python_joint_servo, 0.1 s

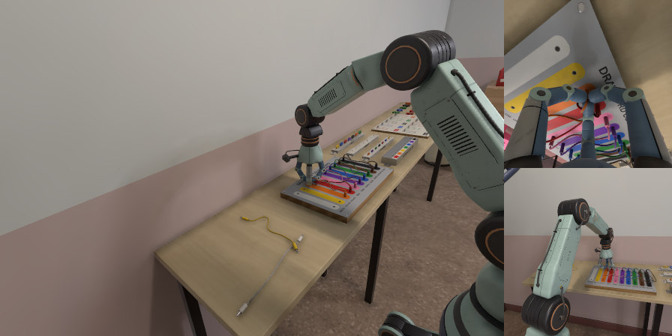R joints 14 21 90 4 57 44, 502 -126 33, 0 0 -100, 50 -87 0, 3, tips 0 -11 132, 8 5 132, -8 5 132. Torso joints 87. Base. Camera 53 584 495, 66 -62 -42, -72 -69 -9
arm.servo_j([0.251, 0.359, 1.574, 0.062, 0.990, 0.773])
arm.gripper.move(0.003)
arm.move_thumb(0.000, -0.011, 0.132)
arm.move_index(0.008, 0.005, 0.132)
arm.move_middle(-0.008, 0.005, 0.132)
torso.move(0.087)
base.move(0.000, 0.000, 0.000)

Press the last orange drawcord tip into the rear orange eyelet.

arm.servo_j([0.250, 0.373, 1.577, 0.062, 0.978, 0.774])
arm.gripper.move(0.013)
arm.move_thumb(0.000, 0.008, 0.117)
arm.move_index(-0.016, -0.009, 0.107)
arm.move_middle(0.015, -0.009, 0.108)
